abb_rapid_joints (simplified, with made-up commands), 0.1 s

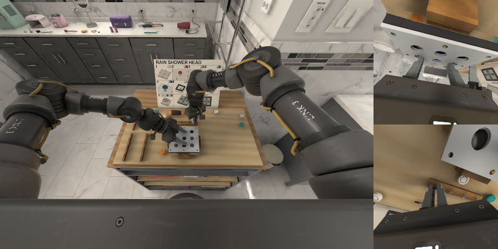R joints 93 -4 -128 67 -55 17 -47, 581 -46 44, 0 0 -100, -54 84 0, 8. L joints 81 30 -112 112 -24 -5 -109, 442 14 89, 0 -71 -71, 100 0 0, 58. Torso joints 821. Base. Head 0 54. Camera 123 1 647, 58 0 -81, 0 -100 0
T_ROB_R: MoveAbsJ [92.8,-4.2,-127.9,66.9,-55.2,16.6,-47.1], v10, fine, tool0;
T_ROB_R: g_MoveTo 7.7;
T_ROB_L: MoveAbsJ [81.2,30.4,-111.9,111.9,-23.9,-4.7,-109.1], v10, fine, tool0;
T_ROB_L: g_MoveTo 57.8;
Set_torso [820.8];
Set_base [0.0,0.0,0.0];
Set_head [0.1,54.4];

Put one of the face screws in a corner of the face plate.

T_ROB_R: g_MoveTo 0.0;
T_ROB_L: MoveAbsJ [81.1,30.2,-111.9,111.7,-23.9,-4.7,-109.0], v10, fine, tool0;
T_ROB_L: g_MoveTo 70.7;
